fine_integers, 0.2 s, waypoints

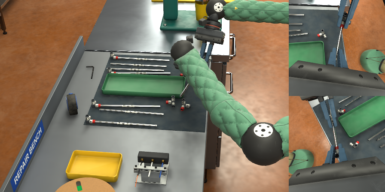R 858 427 978, -28 56 -78, 89 46 0, 12. L 814 513 969, 28 -54 -79, -89 -46 0, 7. Camera -308 1536 1990, 66 -46 -60, -60 -80 -5
85760,42684,97784,-13185,-21581,-4625,1249,81432,51260,96858,22985,-14037,7768,739

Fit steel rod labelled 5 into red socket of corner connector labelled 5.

85716,42692,97793,-13121,-21544,-4641,49,82377,49453,97026,22944,-13958,7812,7
